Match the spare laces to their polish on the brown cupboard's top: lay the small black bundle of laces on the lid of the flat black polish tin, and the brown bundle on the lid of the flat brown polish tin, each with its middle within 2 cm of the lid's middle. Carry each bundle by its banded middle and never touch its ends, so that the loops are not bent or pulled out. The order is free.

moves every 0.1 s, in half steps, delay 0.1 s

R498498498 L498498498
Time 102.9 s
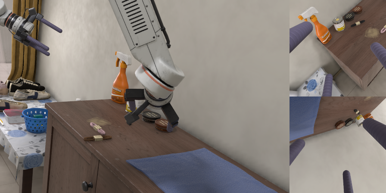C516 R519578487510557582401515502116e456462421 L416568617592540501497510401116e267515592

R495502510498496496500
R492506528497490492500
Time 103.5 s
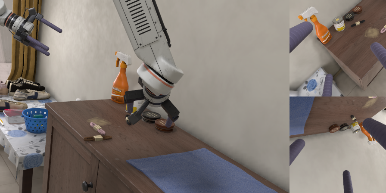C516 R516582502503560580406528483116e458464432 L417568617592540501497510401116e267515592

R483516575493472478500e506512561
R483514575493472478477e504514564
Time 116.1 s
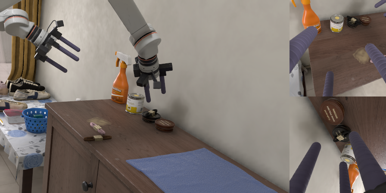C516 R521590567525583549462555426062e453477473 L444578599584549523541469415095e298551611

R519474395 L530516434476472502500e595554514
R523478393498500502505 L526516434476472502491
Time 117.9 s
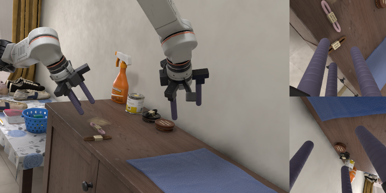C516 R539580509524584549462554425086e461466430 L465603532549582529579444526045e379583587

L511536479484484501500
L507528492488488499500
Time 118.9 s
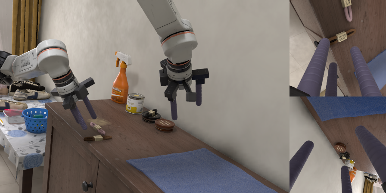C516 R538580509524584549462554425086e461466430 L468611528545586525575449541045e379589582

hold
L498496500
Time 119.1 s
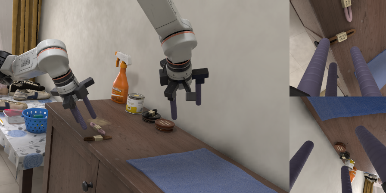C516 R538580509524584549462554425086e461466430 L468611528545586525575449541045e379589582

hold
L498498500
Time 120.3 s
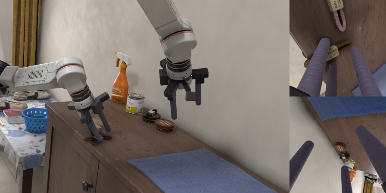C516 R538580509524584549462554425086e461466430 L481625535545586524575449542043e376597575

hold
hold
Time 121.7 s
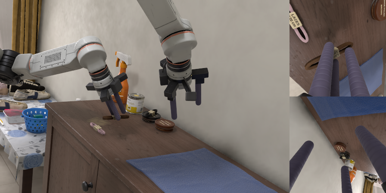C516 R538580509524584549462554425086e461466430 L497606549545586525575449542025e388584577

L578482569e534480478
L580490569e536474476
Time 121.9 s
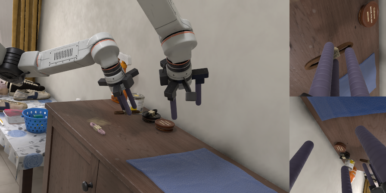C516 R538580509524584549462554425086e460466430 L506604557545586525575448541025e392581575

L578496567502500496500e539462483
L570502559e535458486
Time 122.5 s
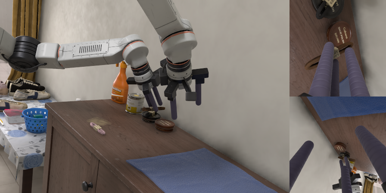C516 R538580509524584549462554425086e460466430 L528605574546585526574447541025e402570570

hold
hold
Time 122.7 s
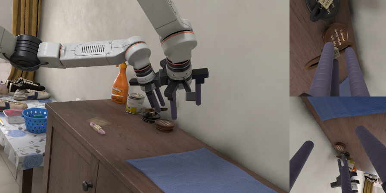C516 R538580509524584549462554425086e460466430 L529606575547585526574447541025e402569570

L498498500
L498498500
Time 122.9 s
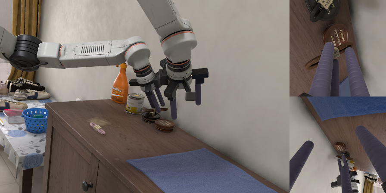C516 R538580509524584549462554425086e460466430 L529606575547584526574446541025e402569570

hold
L498498502
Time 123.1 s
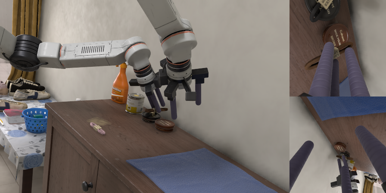C516 R538580509524584549462554425086e460466430 L529606575547584526574446541025e402569570

L511504509
L525512516e524478478
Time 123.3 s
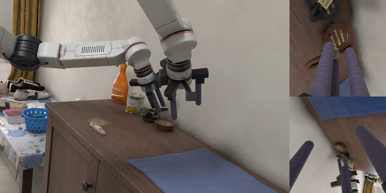C516 R538580509524584549462554425086e460466430 L530606576547585526574447541025e403569569

L533522520e528470472
L535528520e531472462
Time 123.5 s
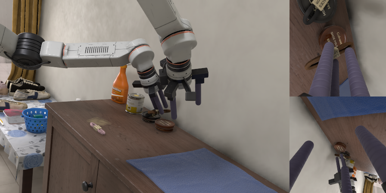C516 R538580509524584549462554425086e460466430 L534609578546585526574447541025e406565567

L525530516e526478464
L515528511e520480471
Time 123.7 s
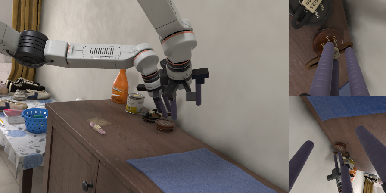C516 R538580509524584549462554425086e460466430 L538613580546585526574447541025e409563563

L507522509e514486477
L502514504500500498515
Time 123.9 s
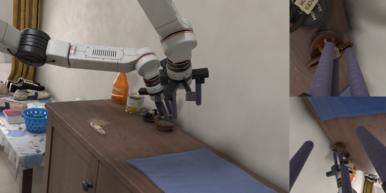C516 R538580509524584549462554425086e460466430 L539616581547585526574447541025e410561561

L498506502
hold
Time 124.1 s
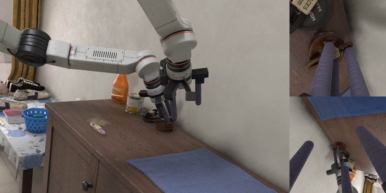C516 R538580509524584549462554425086e460466430 L540617581547584526574446541037e411562561

hold
hold
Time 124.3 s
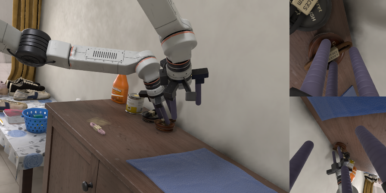C516 R538580509524584549462554425086e460466430 L540617581547584526574446541040e411562561

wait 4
L494498500
hold
hold
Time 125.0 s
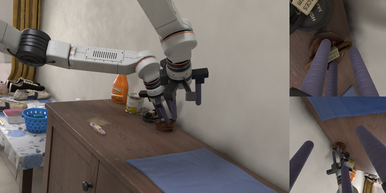C516 R538580509524584549462554425086e460466430 L539617581547584526574446541040e410562561

hold
L492484499
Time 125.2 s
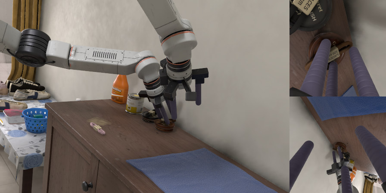C516 R538580509524584549462554425086e460466430 L539617581547584526574446541040e410562561

L488472495
L481456491
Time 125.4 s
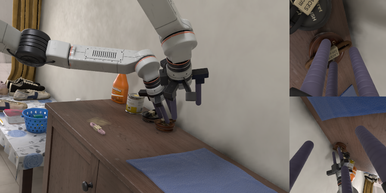C516 R538580509524584549462554425086e460466430 L539615580547584526574446541040e409562563

L471444486500500500510
L459432481
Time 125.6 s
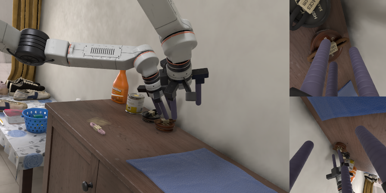C516 R538580509524584549462554425086e460466430 L536609579547584526573446541040e407562568

L452428475500500500527
L444430470
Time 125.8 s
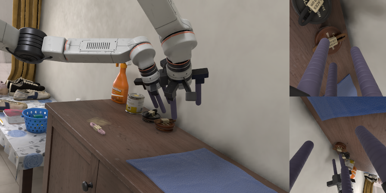C516 R538580509524584549462554425086e460466430 L531601576548584527573445541067e404562574

L438436468500500502512
L442448470
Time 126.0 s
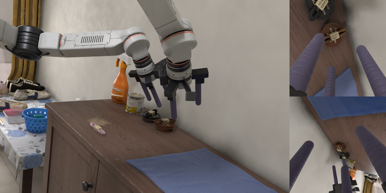C516 R538580509524584549462554425086e460466430 L524594572548584527573445540080e400561579

L450460475498500502506
R498498500 L459472479
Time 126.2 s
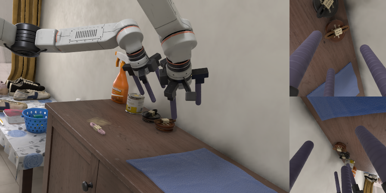C516 R538580509524584549462554425086e461466430 L519590570548584527573445540086e397560583

L471480486
L482488493
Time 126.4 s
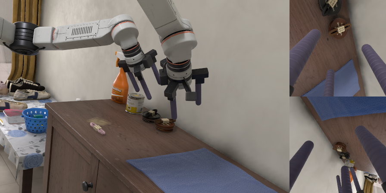C516 R538580509524584549462554425086e461466430 L516587568548584526573446541086e396559585

hold
hold
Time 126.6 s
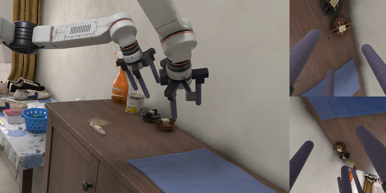C516 R538580509524584549462554425086e461466430 L515587568547584526574446541086e396559585

L498498500
hold
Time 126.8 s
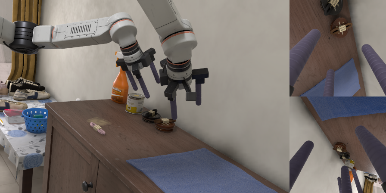C516 R538580509524584549462554425086e461466430 L515587568547584526574446541086e396558585

hold
hold
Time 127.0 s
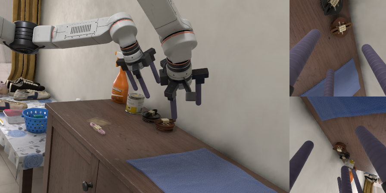C516 R538580509524584549462554425086e461466430 L515587567547584526574446541086e396558585

L498498500
hold
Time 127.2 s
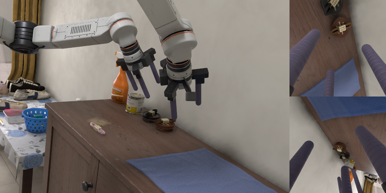C516 R538580509524584549462554425086e461466430 L515587567547584526574446541086e396558585

hold
hold
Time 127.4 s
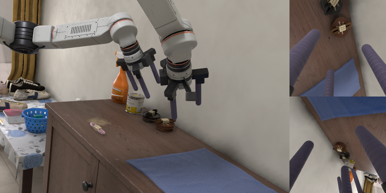C516 R538580509524584549462554425086e461466430 L515587567547584526574446541086e396558585

done
